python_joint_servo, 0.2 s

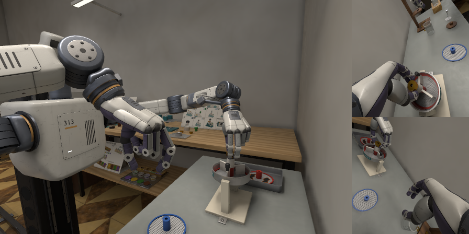R joints 114 55 -89 117 -96 77 -131, 512 -176 252, 0 0 -100, 96 26 0, 39, tips 15 20 124, 24 74 125, 6 74 125, -10 40 66, -22 39 59. L joints 96 31 -83 67 113 -71 -38, 654 115 183, 0 0 -100, -30 95 0, 29, tips 16 -24 125, 24 -68 126, 7 -69 125, -11 -43 56, -22 -41 51. Torso joints 567. Base. Camera 685 -458 393, -36 92 -15, 93 35 -4
right.servo_j([1.982, 0.960, -1.546, 2.040, -1.675, 1.351, -2.282])
right.gripper.move(0.039)
right.move_thumb(0.015, 0.020, 0.124)
right.move_index(0.024, 0.074, 0.125)
right.move_middle(0.006, 0.074, 0.125)
right.move_ring(-0.010, 0.040, 0.066)
right.move_little(-0.022, 0.039, 0.059)
left.servo_j([1.668, 0.548, -1.454, 1.167, 1.965, -1.235, -0.668])
left.gripper.move(0.029)
left.move_thumb(0.016, -0.024, 0.125)
left.move_index(0.024, -0.068, 0.126)
left.move_middle(0.007, -0.069, 0.125)
left.move_ring(-0.011, -0.043, 0.056)
left.move_little(-0.022, -0.041, 0.051)
torso.move(0.567)
base.move(0.000, 0.000, 0.000)

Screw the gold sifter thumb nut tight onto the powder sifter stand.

right.servo_j([1.984, 0.959, -1.545, 2.037, -1.673, 1.353, -2.283])
right.gripper.move(0.038)
right.move_ring(-0.010, 0.040, 0.065)
right.move_little(-0.021, 0.039, 0.058)
left.servo_j([1.771, 0.630, -1.617, 1.403, 1.744, -1.016, -0.036])
left.gripper.move(0.033)
left.move_thumb(0.017, -0.022, 0.125)
left.move_index(0.024, -0.071, 0.126)
left.move_middle(0.007, -0.071, 0.125)
left.move_ring(-0.011, -0.042, 0.058)
left.move_little(-0.021, -0.040, 0.053)
torso.move(0.566)
